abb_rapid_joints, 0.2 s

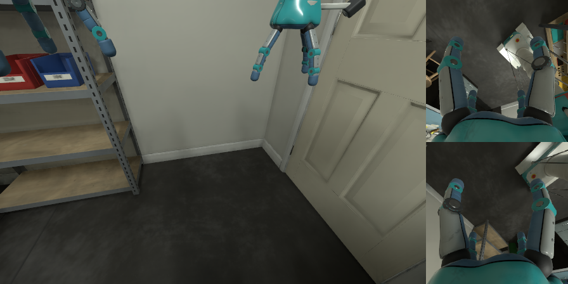R joints 56 73 -44 113 89 -98 -40, 420 -341 182, 0 0 -100, 0 100 0, 126, tips 0 -73 123, 72 0 123, 0 72 123, -72 0 123. L joints 93 33 -67 97 -83 96 -7, 416 43 240, 0 0 -100, 0 -100 0, 126, tips 0 73 123, 73 0 123, 0 -73 123, -73 0 123. Torso joints 430. Base. Head -27 35. Camera 155 -40 260, 73 -37 -57, -45 -89 0
T_ROB_R: MoveAbsJ [56.1,72.8,-44.3,112.5,88.9,-97.9,-39.9], vmax, fine, tool0;
T_ROB_R: g_MoveTo 126.1;
T_ROB_R: Set_thumb [0.0,-72.6,123.2];
T_ROB_R: Set_index [72.4,0.0,123.3];
T_ROB_R: Set_middle [0.0,72.4,123.3];
T_ROB_R: Set_ring [-72.4,0.0,123.3];
T_ROB_L: MoveAbsJ [93.2,32.9,-67.5,97.0,-83.3,95.5,-6.5], vmax, fine, tool0;
T_ROB_L: g_MoveTo 126.1;
T_ROB_L: Set_thumb [0.0,72.7,123.1];
T_ROB_L: Set_index [72.8,0.0,123.1];
T_ROB_L: Set_middle [0.0,-72.8,123.1];
T_ROB_L: Set_ring [-72.8,0.0,123.1];
Set_torso [430.2];
Set_base [0.0,0.0,0.0];
Set_head [-27.0,35.0];

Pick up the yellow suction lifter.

T_ROB_R: MoveAbsJ [56.0,72.9,-44.3,112.7,88.9,-97.8,-39.8], vmax, fine, tool0;
T_ROB_R: Set_index [72.3,0.0,123.3];
T_ROB_R: Set_middle [0.0,72.3,123.3];
T_ROB_R: Set_ring [-72.3,0.0,123.3];
T_ROB_L: MoveAbsJ [93.2,32.9,-67.5,97.1,-83.3,95.5,-6.4], vmax, fine, tool0;
Set_base [-1.5,1.8,-1.8];
Set_head [-27.0,35.1];
